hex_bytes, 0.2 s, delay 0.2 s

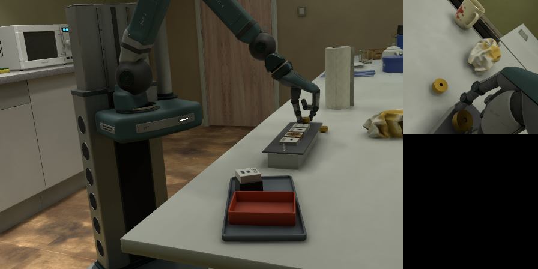R 279 259 1145, 0 100 0, 96 0 -27, 4, tips 0 33 124, 31 60 126, 7 43 71. Base. Camera 318, -2 24 97, 100 8 0

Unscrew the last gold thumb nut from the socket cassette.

800800800800800800D1589E7C980176F8317FF800800800800800800
